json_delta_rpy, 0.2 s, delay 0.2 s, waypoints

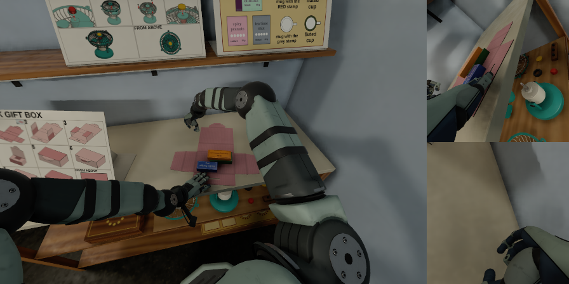R 666 -289 824, -12 -3 -99, 97 21 -13, 18, tips 14 18 91, 14 60 92, 5 36 62, -9 34 55. L 387 -144 756, 5 -10 -99, -47 88 -11, 28, tips 47 -87 63, 23 -122 79, 4 -133 80, -15 -124 79. Base. Head -34 46. Camera 120 -45 1346, 58 -39 -72, -56 -83 0

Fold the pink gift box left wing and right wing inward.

{"right": {"position": {"x": -0.1, "y": -0.7, "z": 0.2}, "rotation": {"roll": -0.3, "pitch": 0.4, "yaw": -0.3}, "grip": 0.18, "thumb": {"thumb_x": 0.0, "thumb_y": 1.4, "thumb_z": 0.0}, "index": {"index_x": -0.2, "index_y": -1.6, "index_z": -0.5}, "middle": {"middle_x": 0.1, "middle_y": -0.1, "middle_z": 0.3}, "ring": {"ring_x": 0.0, "ring_y": 0.0, "ring_z": 0.1}}, "left": {"position": {"x": -0.3, "y": 1.2, "z": -10.2}, "rotation": {"roll": 1.9, "pitch": 1.2, "yaw": -0.1}, "grip": 0.15, "thumb": {"thumb_x": 0.2, "thumb_y": 0.4, "thumb_z": 0.8}, "index": {"index_x": -1.0, "index_y": 3.9, "index_z": 4.0}, "middle": {"middle_x": -0.4, "middle_y": 8.2, "middle_z": 9.2}, "ring": {"ring_x": -1.0, "ring_y": 4.6, "ring_z": 4.6}}, "base": {"forward": 0.1, "left": -0.3, "turn_left": 0.0}}
